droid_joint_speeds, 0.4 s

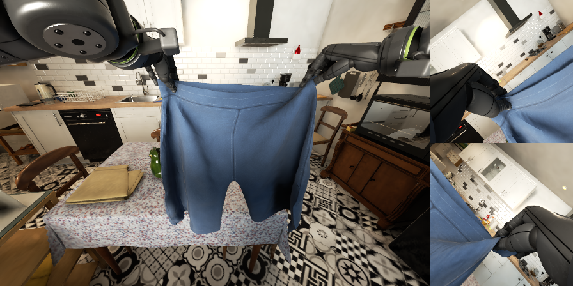R joints 109 69 -57 110 -90 61 -162, 491 -237 520, 59 27 -76, 64 42 64, 0, tips 12 38 105, 19 45 106, 2 43 107, -11 38 102, -23 40 91. L joints 146 39 -97 111 75 -69 75, 491 69 520, 55 -15 -82, -82 8 -56, 0, tips 13 -33 104, 18 -41 105, 3 -43 106, -11 -38 102, -23 -40 92. Torso joints 665. Base. Head -3 29. Camera 147 -5 562, 87 -4 -48, -5 -100 0

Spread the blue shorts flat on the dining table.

[0.00, 0.00, 0.00, -0.01, 0.00, 0.00, 0.00, 1.00, 0.000, 0.000, 0.000, 0.000, 0.000, 0.000, 0.000, 0.000, 0.000, 0.000, 0.000, 0.000, 0.000, 0.000, 0.000, -0.01, 0.00, 0.00, -0.01, 0.00, 0.00, 0.00, 1.00, 0.000, 0.000, 0.000, 0.000, 0.000, 0.000, 0.000, 0.000, 0.000, 0.000, 0.000, 0.000, 0.000, 0.000, 0.000, 0.000, -0.001, 0.000, 0.000, 0.00, 0.00]
